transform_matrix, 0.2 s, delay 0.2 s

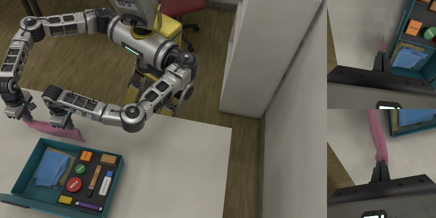R 545 -215 148, 0 0 -100, 90 44 0, 2. L 464 -47 149, -1 0 -100, 90 44 -1, 2. Base. Camera 688 625 1132, -44 -36 -82, -62 78 0
right matrix: -0.444 0.896 -0.001 0.545 0.896 0.444 0.003 -0.215 0.003 0.000 -1.000 0.148; gripper: 0.002
left matrix: -0.444 0.896 -0.007 0.464 0.896 0.444 -0.002 -0.047 0.001 -0.007 -1.000 0.149; gripper: 0.002
base: 0.000 0.000 0.000

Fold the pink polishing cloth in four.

right matrix: -0.444 0.896 0.001 0.552 0.896 0.444 0.002 -0.205 0.001 0.002 -1.000 0.148; gripper: 0.000
left matrix: -0.444 0.896 -0.007 0.471 0.896 0.444 0.000 -0.037 0.003 -0.006 -1.000 0.149
